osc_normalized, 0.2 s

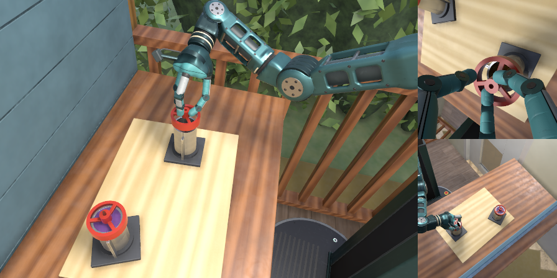R 597 46 194, 0 47 -88, -4 -88 -47, 24, tips 0 -25 152, 15 9 155, -16 9 155. Base. Camera 371 549 711, 19 -63 -75, -93 -36 6

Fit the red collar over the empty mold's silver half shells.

[0.001, 0.002, -0.056, 0.000, 0.000, 0.000, 0.87, 0.000, 0.000, 0.000, 0.000, 0.000, 0.000, 0.000, 0.000, 0.000, 0.000, 0.000, 0.000]
